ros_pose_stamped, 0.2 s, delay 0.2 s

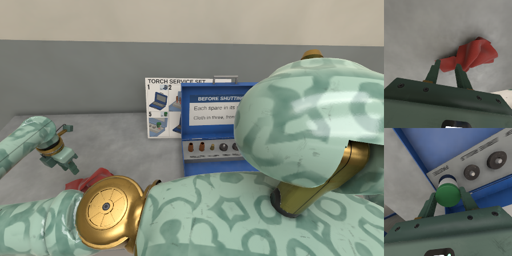R 584 -130 100, 1 -1 -100, 2 100 -1, 54. L 296 586 95, 3 -3 -100, -24 -97 2, 36. Base. Camera -31 118 688, 73 5 -69, 12 -99 5
right_pose: {position: {x: 0.5844, y: -0.1302, z: 0.0999}, orientation: {x: 0.010, y: 1.000, z: -0.005, w: 0.003}}
right_gripper: {position: 0.0545}
left_pose: {position: {x: 0.2964, y: 0.5856, z: 0.0946}, orientation: {x: 0.992, y: -0.123, z: 0.014, w: 0.012}}
left_gripper: {position: 0.0364}
base: {forward: 0.0000, left: 0.0000, turn_left: 0.000}

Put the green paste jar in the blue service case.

right_pose: {position: {x: 0.5844, y: -0.1302, z: 0.1000}, orientation: {x: 0.010, y: 1.000, z: -0.006, w: 0.003}}
right_gripper: {position: 0.0494}
left_pose: {position: {x: 0.2753, y: 0.6326, z: 0.0843}, orientation: {x: 0.995, y: -0.101, z: 0.003, w: -0.001}}
base: {forward: 0.0000, left: 0.0001, turn_left: 0.000}
